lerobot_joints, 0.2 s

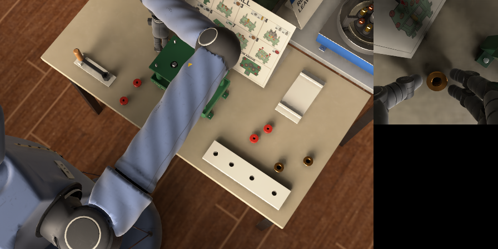R joints 94 1 -123 81 -58 9 -39, 777 133 785, -1 0 -100, -87 -50 0, 44, tips 0 -34 177, 15 32 178, -15 32 178. Torso joints 738. Base. Camera 196 -504 2509, 19 20 -96, 59 -81 -5
{"j1.pos": 94.0, "j2.pos": 0.7, "j3.pos": -123.0, "j4.pos": 80.6, "j5.pos": -57.8, "j6.pos": 9.1, "j7.pos": -38.6, "grip.pos": 29, "thumb_x.pos": 0.0, "thumb_y.pos": -34.1, "thumb_z.pos": 176.7, "index_x.pos": 15.2, "index_y.pos": 32.5, "index_z.pos": 178.0, "middle_x.pos": -15.2, "middle_y.pos": 32.4, "middle_z.pos": 178.2, "t1.pos": 738.3, "forward.pos": 0.0, "left.pos": 0.0, "turn_left.pos": 0.0}

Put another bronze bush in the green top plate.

{"j1.pos": 94.0, "j2.pos": 0.7, "j3.pos": -123.0, "j4.pos": 80.8, "j5.pos": -57.9, "j6.pos": 9.0, "j7.pos": -38.5, "grip.pos": 29, "thumb_x.pos": 0.0, "thumb_y.pos": -34.2, "thumb_z.pos": 176.8, "index_x.pos": 15.2, "index_y.pos": 32.7, "index_z.pos": 178.1, "middle_x.pos": -15.2, "middle_y.pos": 32.1, "middle_z.pos": 178.0, "t1.pos": 738.4, "forward.pos": 0.0, "left.pos": 0.0, "turn_left.pos": 0.0}
